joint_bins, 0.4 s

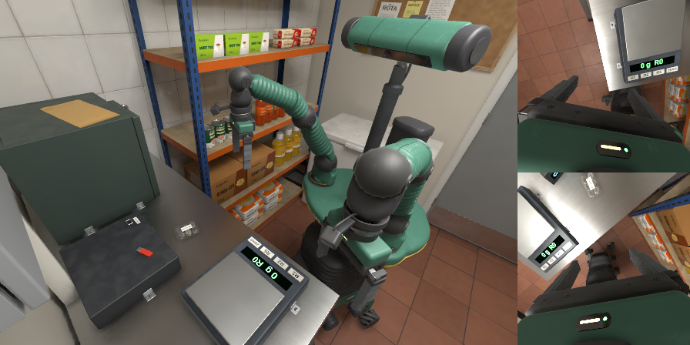R joints -10 29 -1 37 0 114 9, 505 -121 309, 0 0 -100, 0 -100 0, 110. L joints 21 19 -4 55 1 106 -25, 450 369 295, 0 0 -100, 0 -100 0, 110. Torso joints 558. Base. Camera 720 557 742, -32 -75 -58, -93 36 4

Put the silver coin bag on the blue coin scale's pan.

127 128 128 128 128 128 129 255 129 128 128 128 128 128 127 255 128 188 47 161
